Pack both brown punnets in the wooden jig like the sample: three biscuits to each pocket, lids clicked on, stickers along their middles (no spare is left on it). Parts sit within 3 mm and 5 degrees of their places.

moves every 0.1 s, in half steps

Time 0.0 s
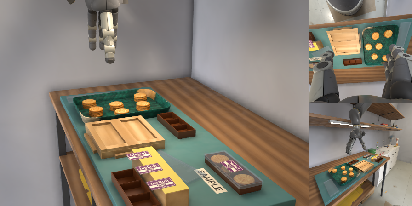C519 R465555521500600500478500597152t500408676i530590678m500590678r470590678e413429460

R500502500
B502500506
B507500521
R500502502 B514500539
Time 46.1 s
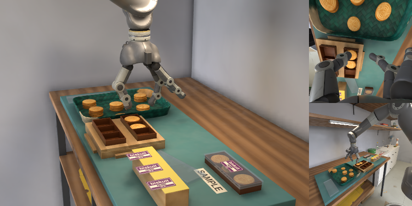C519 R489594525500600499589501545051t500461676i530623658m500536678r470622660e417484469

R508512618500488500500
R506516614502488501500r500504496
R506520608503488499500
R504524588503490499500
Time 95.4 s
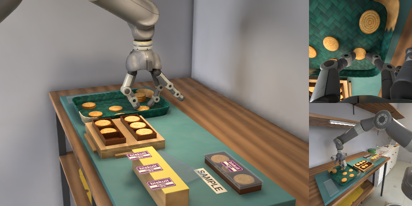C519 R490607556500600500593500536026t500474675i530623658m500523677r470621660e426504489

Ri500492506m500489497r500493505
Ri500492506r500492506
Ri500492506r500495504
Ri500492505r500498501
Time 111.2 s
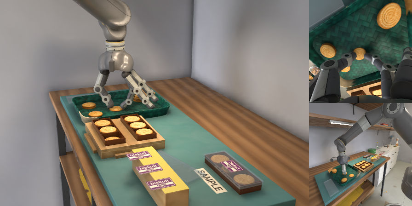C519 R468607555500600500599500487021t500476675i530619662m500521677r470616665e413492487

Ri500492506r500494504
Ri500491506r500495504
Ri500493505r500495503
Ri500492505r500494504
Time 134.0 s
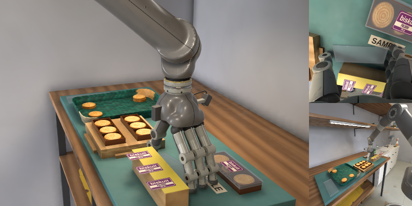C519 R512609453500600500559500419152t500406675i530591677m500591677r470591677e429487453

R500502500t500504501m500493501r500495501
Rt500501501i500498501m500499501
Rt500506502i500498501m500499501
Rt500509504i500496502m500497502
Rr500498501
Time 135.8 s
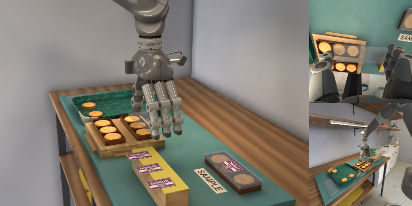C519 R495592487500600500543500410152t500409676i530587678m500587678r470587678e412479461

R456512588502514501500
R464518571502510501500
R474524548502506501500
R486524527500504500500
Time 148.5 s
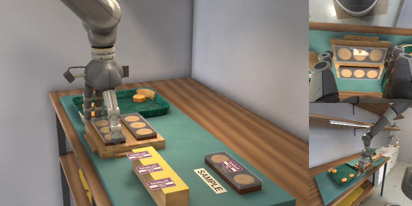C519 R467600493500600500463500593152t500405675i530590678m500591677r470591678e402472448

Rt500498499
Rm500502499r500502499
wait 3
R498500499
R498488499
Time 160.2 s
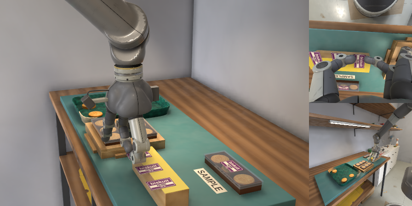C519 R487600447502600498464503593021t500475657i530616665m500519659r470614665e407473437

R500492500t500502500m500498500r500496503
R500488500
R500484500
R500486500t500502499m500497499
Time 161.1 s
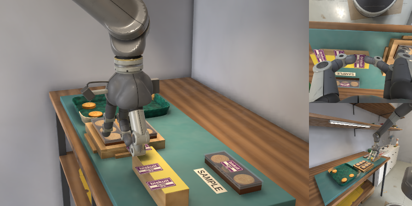C519 R487596448501600497467503594020t500476658i530611668m500519660r470611668e405473437

R501486551501536503500
R501492566501550503500
R500496577500558504500
R502498582501562503500
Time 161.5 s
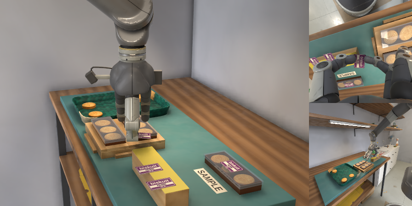C519 R487593461498600498502502600020t500476658i530611668m500519660r470611668e407473441

R502502584503566503500
R499504585503566503500
R502506584503564503500
R502506584504564502500
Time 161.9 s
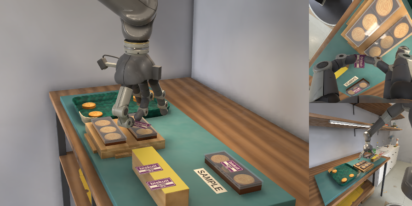C519 R487593480495600501550502587020t500476658i530611668m500519660r470611668e411476448

R500508583504564502500
R500508583504564500500
R499512574504558500500
R500514564504548500500
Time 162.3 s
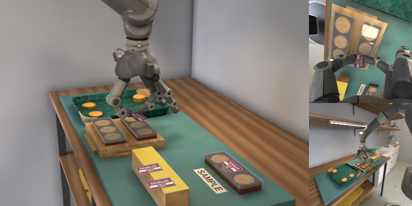C519 R487595498496600505584501554020t500476658i530611668m500519660r470611668e413478455

R500516544504534500500
R501516527503522499500
R501510512503512499500
hold
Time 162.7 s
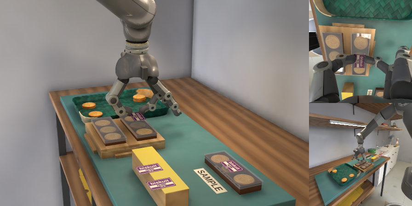C519 R487597505497600507593500537020t500476658i530611668m500519660r470611668e414480458

R498502499
R498502499500498500500
hold
hold
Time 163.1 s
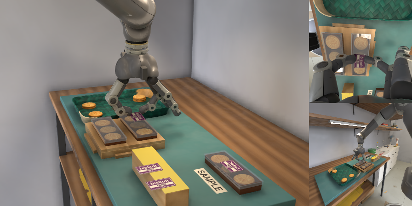C519 R486597505497600508593500537020t500476658i530611668m500519660r470611668e414479458

R500508500498500499500
R500514500496500500500
R499516502
R500516500
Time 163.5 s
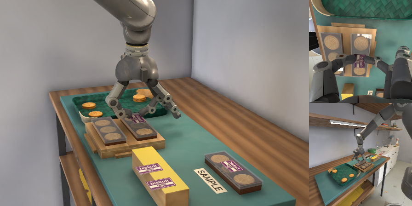C519 R486600505497600506593501537020t500476658i530611668m500519660r470611668e415480459

R500516500
R500516500
hold
hold
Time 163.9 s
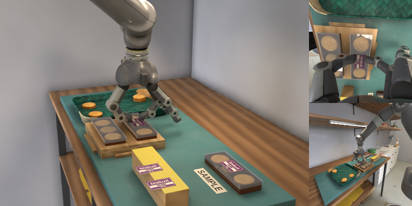C519 R486602505497600506593501537020t500476658i530611668m500519660r470611668e416481460

hold
hold
hold
Ri500503498m500498499r500501499
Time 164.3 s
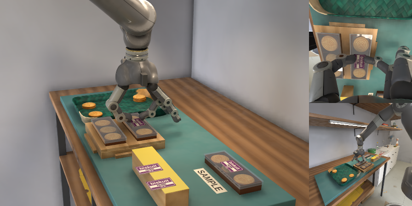C519 R486602505497600506593501537020t500476658i530611668m500519660r470611668e416481460

Rt500499500i500508494m500502500r500506496
Rt500496500m500506500r500512491
Rt500495500i500505496m500508500r500512491
Rt500494500i500505495m500509501r500508493
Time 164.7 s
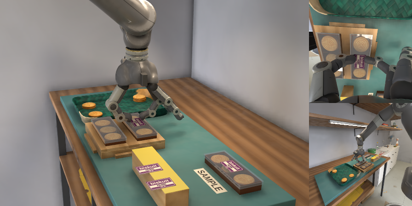C519 R486602505497600506593501537025t500474657i530618663m500522659r470621660e416481460

Rt500496501i500506495m500507502
Ri500506495m500502501
Rr500505496
R503498499r500505496
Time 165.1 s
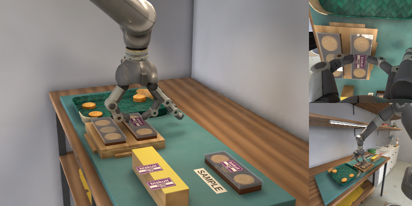C519 R486602505497600506593501537034t500470658i530624657m500528660r470620661e416481460

R504492500t500501500
R517488497498500495500r500502498
R537492495492500488500
R537500495492500488500
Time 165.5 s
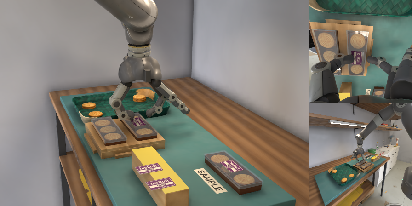C519 R491600505501600503593497537034t500471658i530625657m500528660r470625657e416481461

R519508497
R505510498499500497500m500499500
R500510500
R499512502
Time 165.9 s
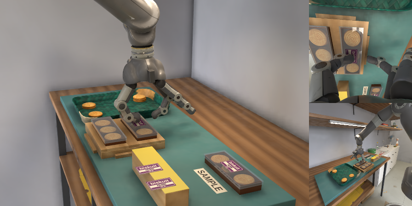C519 R493601504504600502593495537033t500471658i530625657m500527660r470625657e417482462

R500510500
R500508500
hold
R500502500t500499501
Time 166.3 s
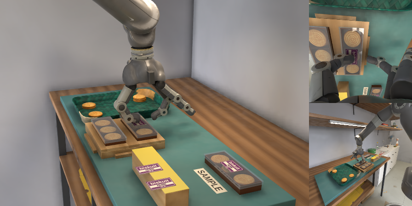C519 R493602504504600502593496537032t500471657i530625657m500527660r470625657e417482462

R500488500
R500484500
R500490500
hold
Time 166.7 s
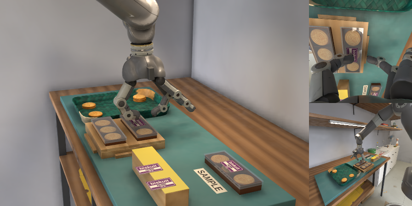C519 R493599504504600502593495537033t500471658i530625657m500527660r470625657e416481461

hold
hold
R500488485500490500500t500498500m500503500
R500476465499478502500
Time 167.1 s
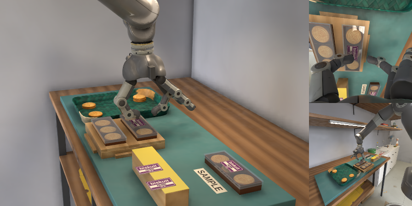C519 R493598503504600502591495540034t500470658i530625657m500527660r470625657e416481460

R497474437499464502500t500498500
R498482416499450502500
R498490403498440504500
R498494398498438504500
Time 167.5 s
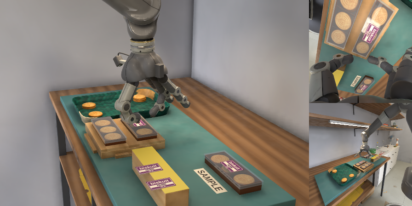C519 R493593486502600502571497570038t500469658i530625657m500530660r470625657e412477451

R498498398497438503500
R498500398497438503500
R499500399497438503500
R498504398497438503500
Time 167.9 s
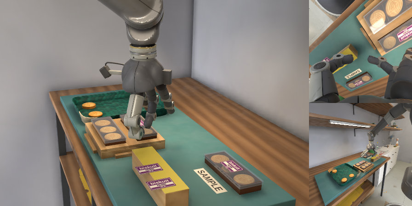C519 R493593461500600501525499597038t500469658i530625657m500530660r470625657e410475442

R498506398496438500500
R497506400496438500500
R497508404496442500500
R497512413496448500500
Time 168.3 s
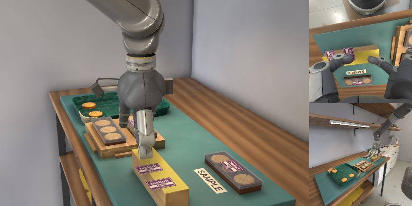C519 R493594439500600498479502598038t500469658i530625657m500530660r470625657e409474435

R498514436497460501500
R498514460498474499500
R500510480498488499500
hold
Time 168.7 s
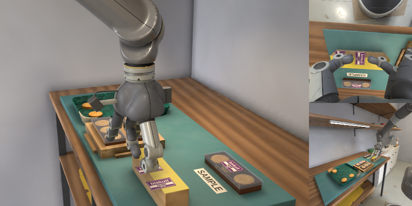C519 R493596431500600498463502593038t500469658i530625657m500530660r470625657e409474432

hold
hold
hold
R501514503
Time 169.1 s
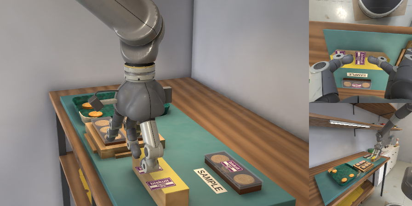C519 R493596431500600497463503593038t500469658i530625657m500530660r470625657e409474432

R501524503501500498500
R499524502
R497518501
R499512502
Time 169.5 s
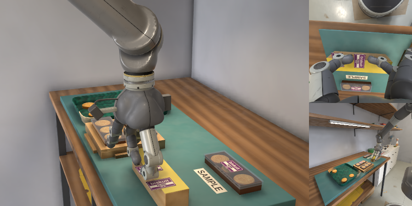C519 R493600431501600498463503593038t500469658i530625657m500530660r470625657e411475432

hold
hold
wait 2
Rt500510500m500491500
R499504497t500502500m500498500r500499501
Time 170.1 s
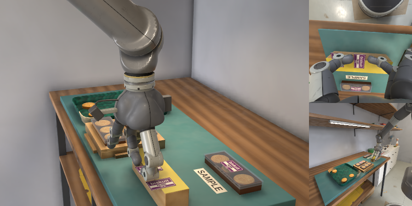C519 R493601432501600498463503593034t500470658i530625657m500528660r470625657e411475432

Rt500503499i500497502m500497498r500495504
Rt500502500i500500499m500495500r500499500
Rm500495500r500501499
Rt500503500
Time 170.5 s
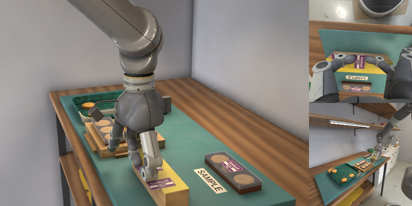C519 R493601431501600498463503593026t500474658i530620661m500523660r470622659e412475432

Rt500504500m500500501
Rt500500499i500505496m500499499
Rt500500499i500502498m500497499r500495504
Ri500499500r500493506
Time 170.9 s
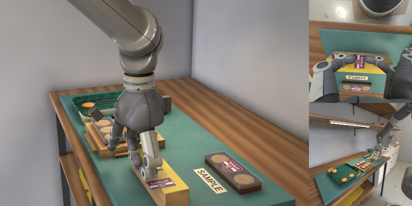C519 R493601431501600498463503593024t500475658i530620661m500522660r470624657e411475432

Rt500501499i500498502m500496499r500492506
Rr500493505
Ri500501499r500493505
Rt500502499
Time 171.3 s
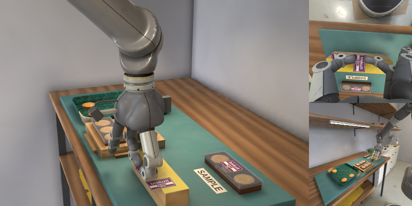C519 R493601431501600498463503593022t500475658i530616664m500520659r470614665e411475432

hold
Rm500498500r500498501
Rt500502500r500499501
hold
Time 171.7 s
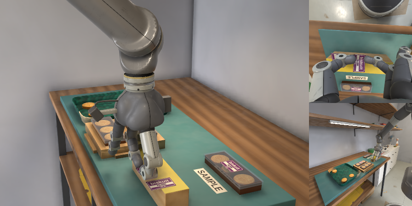C519 R493601431501600498463503593021t500475657i530613667m500519660r470611667e412475432

Rm500497499
Rt500502500
hold
Rt500503499
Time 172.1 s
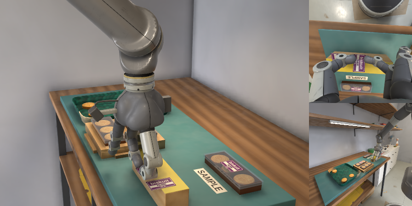C519 R493601431501600498463503593020t500476658i530613667m500519660r470611667e412475432

R500500500
R500498500
R500494500
R500492500
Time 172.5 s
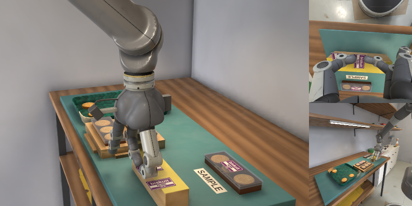C519 R493600431501600498463503593020t500476658i530613667m500519660r470611668e411475432

R500488500
R500484500
R500486500
hold
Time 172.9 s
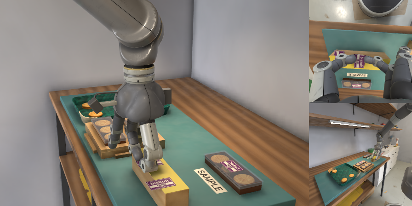C519 R493597431501600498463503593020t500476658i530613667m500519660r470611668e409474432

hold
R500502500
hold
R496498509500506500500t500502499
R492490523499516502500i500505496r500502499
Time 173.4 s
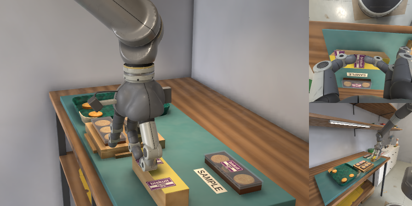C519 R493596431501600498464503593020t500476658i530613667m500519660r470611668e409474432

R485486544501530503500i500506495m500498499r500503498
R478488564501544503500r500504497
R470494581503556503500i500506495r500504497
R467498593503562503500t500501499i500506495r500504497
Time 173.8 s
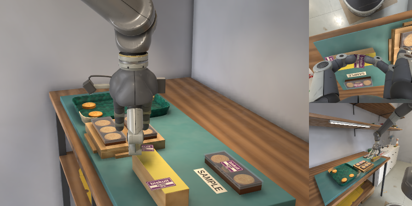C519 R488593445499600499496501600020t500476658i530614666m500519660r470615665e405473437

R466500594503564503500i500506495
R464502595504564502500i500506495r500502498
R464504595505566502500r500502498
R464506595505566502500
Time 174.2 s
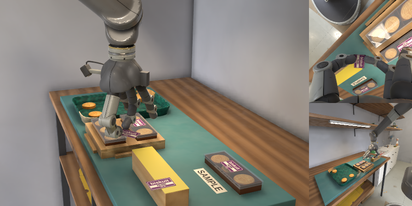C519 R479593466497600502545500589020t500476658i530618663m500519660r470618662e402472442

R466508594506564501500r500502499
R465508596506564501500m500499500
R467510588506562501500
R469514578504554500500t500501500i500503497r500500499
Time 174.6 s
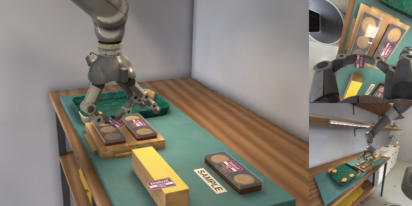C519 R471595487499600506582497558020t500476658i530619662m500519660r470620661e399471447

R477516562504542500500r500502498
R484516541504530500500r500500499
R492514523503516499500
hold
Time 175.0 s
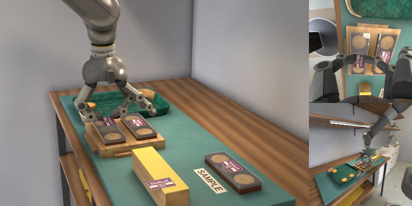C519 R467598497501600508593496536020t500476658i530617664m500519660r470620661e399471450

hold
hold
hold
hold
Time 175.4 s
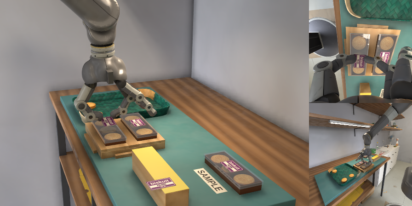C519 R467598497501600509593496537020t500476658i530617664m500519660r470619661e399471449

R498508499498500499500
R497512501
R497514501497500501500
R498516499
